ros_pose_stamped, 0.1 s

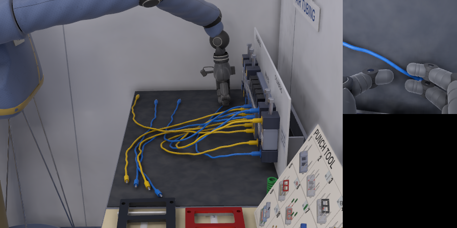R 886 145 11, 9 -8 -99, -1 100 -8, 20, tips 0 -22 158, 15 21 160, -15 20 159. Base. Camera 774 -1792 821, -5 91 -40, 100 4 -3
pose: {position: {x: 0.8863, y: 0.1454, z: 0.0107}, orientation: {x: -0.004, y: 0.998, z: -0.040, w: 0.046}}
gripper: {position: 0.0199}
thumb: {thumb_x: 0.0000, thumb_y: -0.0222, thumb_z: 0.1582}
index: {index_x: 0.0152, index_y: 0.0206, index_z: 0.1596}
middle: {middle_x: -0.0152, middle_y: 0.0200, middle_z: 0.1587}
base: {forward: 0.0000, left: 0.0000, turn_left: 0.000}

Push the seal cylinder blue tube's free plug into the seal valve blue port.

pose: {position: {x: 0.8750, y: 0.1441, z: 0.0047}, orientation: {x: -0.005, y: 0.998, z: -0.044, w: 0.044}}
gripper: {position: 0.0205}
thumb: {thumb_x: 0.0000, thumb_y: -0.0227, thumb_z: 0.1583}
index: {index_x: 0.0152, index_y: 0.0207, index_z: 0.1596}
middle: {middle_x: -0.0152, middle_y: 0.0210, middle_z: 0.1598}
base: {forward: -0.0001, left: 0.0000, turn_left: 0.000}
